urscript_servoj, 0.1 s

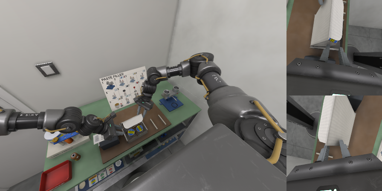R joints 89 42 -107 106 -58 14 -141, 459 -200 148, -18 38 -91, 90 43 0, 34. L joints 92 13 -124 111 -22 -8 -95, 417 -41 138, -4 -59 -81, -100 8 0, 28. Torso joints 862. Base. Camera 122 -38 710, 62 -33 -71, -47 -88 0
servoj([1.5479, 0.7256, -1.8638, 1.8484, -1.0063, 0.2374, -2.4591]) # right
rq_move(177) # right
servoj([1.6076, 0.2335, -2.1574, 1.9382, -0.3783, -0.1321, -1.6665]) # left
rq_move(189) # left
set_torso([0.862])
set_base([0.000, 0.000, 0.0000])

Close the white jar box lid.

servoj([1.5146, 0.7460, -1.8709, 1.8927, -0.9868, 0.1918, -2.4515]) # right
rq_move(178) # right
servoj([1.5641, 0.2277, -2.1701, 1.9499, -0.3647, -0.1822, -1.6876]) # left
set_base([0.000, 0.000, 0.0001])
